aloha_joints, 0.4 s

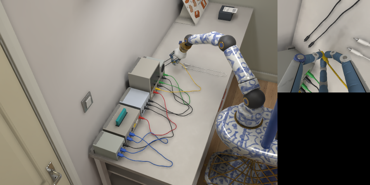R joints 43 52 14 70 3 36 147, 646 -343 895, 44 -5 -90, -89 8 -44, 8, tips 0 -12 144, 11 5 145, -11 5 145. Torso joints 513. Base. Camera 68 1230 2287, 35 -61 -71, -90 -43 -8
[0.751, 0.901, 0.253, 1.229, 0.049, 0.624, 2.562, 0.06, 0.000, -0.012, 0.144, 0.011, 0.005, 0.145, -0.011, 0.005, 0.145, 0.513, 0.000, 0.000, 0.000]

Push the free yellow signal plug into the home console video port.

[0.762, 0.606, 0.315, 1.675, 0.134, 0.402, 2.563, 0.00, 0.000, -0.005, 0.141, -0.008, -0.001, 0.134, 0.008, 0.000, 0.134, 0.513, 0.000, 0.000, 0.000]
